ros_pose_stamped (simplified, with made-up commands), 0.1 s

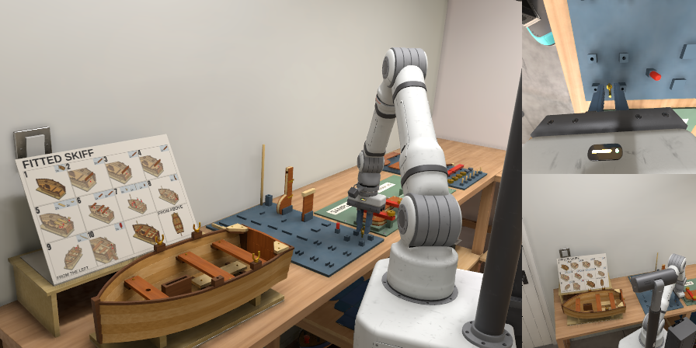R 258 -445 41, 1 0 -100, 96 -27 1, 17. Camera 46 1097 698, 33 -89 -30, -93 -36 4
pose: {position: {x: 0.2581, y: -0.4451, z: 0.0409}, orientation: {x: 0.797, y: 0.604, z: 0.001, w: 0.003}}
gripper: {position: 0.0166}

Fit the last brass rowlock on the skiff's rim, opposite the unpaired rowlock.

pose: {position: {x: 0.2577, y: -0.4453, z: 0.0407}, orientation: {x: 0.797, y: 0.604, z: 0.001, w: 0.002}}
gripper: {position: 0.0000}
